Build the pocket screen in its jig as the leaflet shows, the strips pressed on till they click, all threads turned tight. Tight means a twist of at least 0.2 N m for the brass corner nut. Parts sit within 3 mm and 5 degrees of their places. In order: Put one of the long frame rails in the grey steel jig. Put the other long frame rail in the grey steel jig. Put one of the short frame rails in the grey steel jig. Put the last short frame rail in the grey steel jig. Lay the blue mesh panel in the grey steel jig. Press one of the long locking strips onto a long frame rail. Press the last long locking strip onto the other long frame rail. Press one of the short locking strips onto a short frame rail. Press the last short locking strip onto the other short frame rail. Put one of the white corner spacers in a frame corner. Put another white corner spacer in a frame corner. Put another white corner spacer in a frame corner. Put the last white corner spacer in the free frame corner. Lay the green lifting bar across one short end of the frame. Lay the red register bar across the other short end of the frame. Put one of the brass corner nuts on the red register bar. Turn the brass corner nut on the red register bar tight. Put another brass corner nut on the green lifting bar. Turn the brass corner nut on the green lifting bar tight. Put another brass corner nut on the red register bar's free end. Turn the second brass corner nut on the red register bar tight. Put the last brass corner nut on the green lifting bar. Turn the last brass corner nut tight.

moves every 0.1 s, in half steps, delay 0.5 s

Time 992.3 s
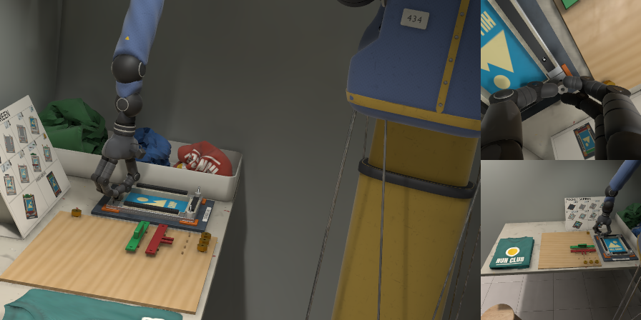C516 R439683752496600495435493424004t500484658i515512660m485510660e453498804

R502508502
R502508502
R502508500
R502508500
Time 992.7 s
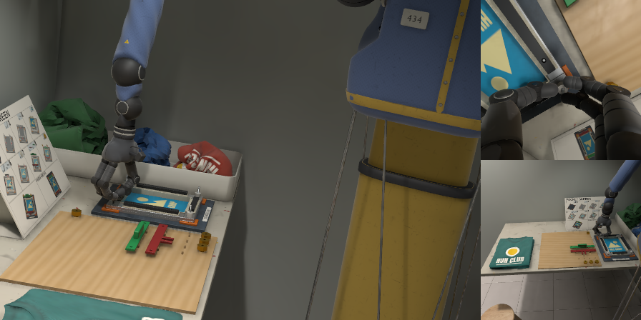C516 R439685752496600495435493424004t500484658i515512660m485510660e452500803

hold
R502496500
hold
hold
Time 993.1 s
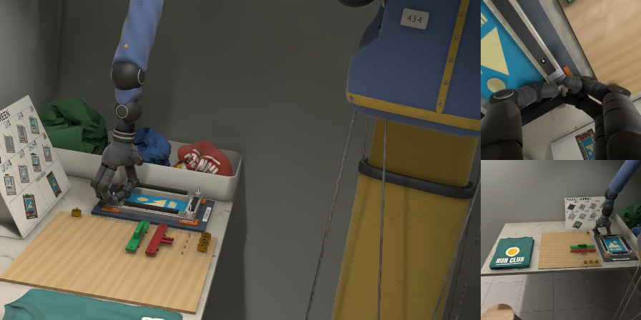C516 R439688752496600495435493424004t500484658i515512660m485510660e451502802

hold
hold
hold
Rt500502499i500499499m500499499
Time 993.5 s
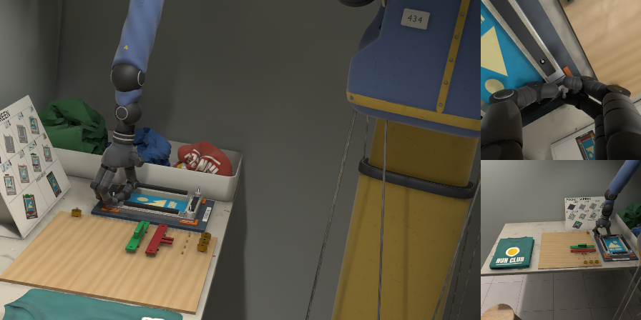C516 R439688752496600495435493424004t500484658i515512660m485510660e451502802

Rt500499500i500502500m500503500
Rt500496500i500506500m500508500
R502492502t500494500i500507500m500509500
R502474502t500494501i500507501m500509500
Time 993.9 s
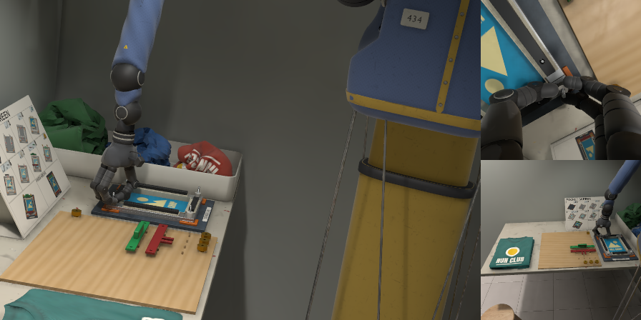C516 R439688752496600495435493424004t500484658i515512660m485510660e451502802

R502454500m500505500
R504446496502494498500t500499500i500501500m500502500
R509452489506484496500t500498500i500503500m500503500
R514464475508466495500t500498500
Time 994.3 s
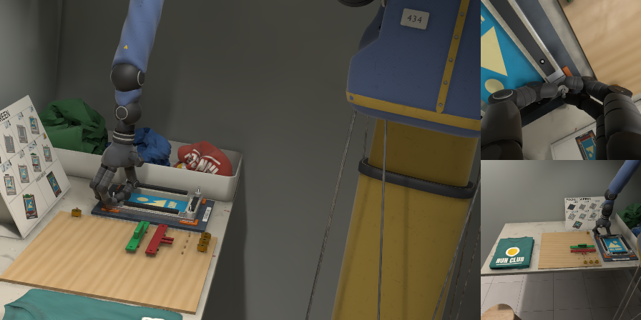C516 R439688752496600495435493424012t500481658i515517660m485516660e451501802

R521476461508448495500
R531488448506428498500
R536492439504416498500
R538494435502408500500
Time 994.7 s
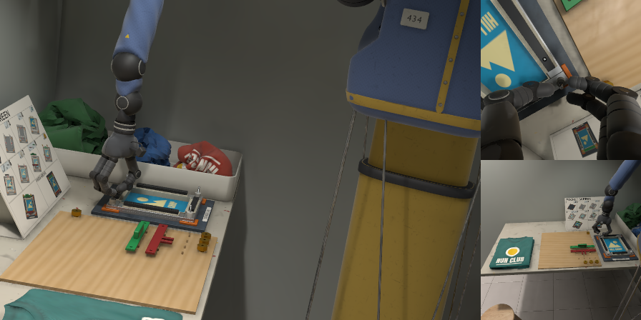C516 R440679751497600496439495421020t500478658i515520660m485521660e453495805

R540496433500406500500
R540498433500406500500
R538498433500406500500
R538498433500406500500
